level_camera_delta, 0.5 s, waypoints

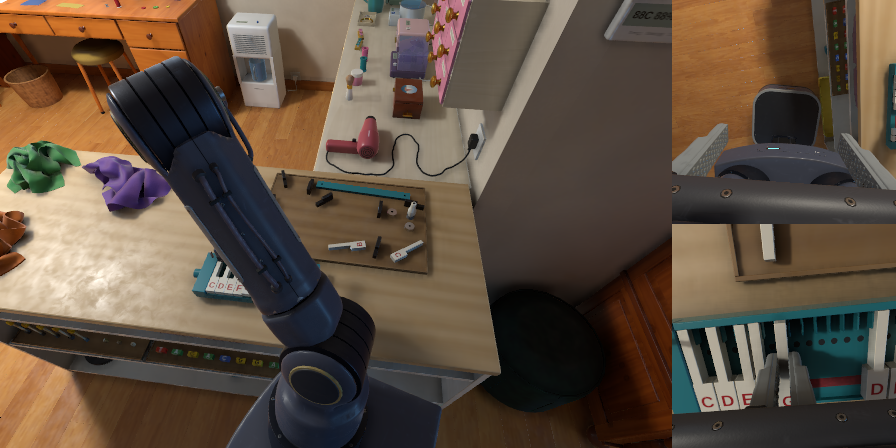R -207 710 410, -1 100 2, 99 1 -14, 9. L -390 361 34, 0 100 0, 37 0 93, 110. Base. Head -68 52. Camera 1536, 0 79 62, 100 0 0

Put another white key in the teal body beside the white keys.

R500505499497499500491 L500500500 B500500500
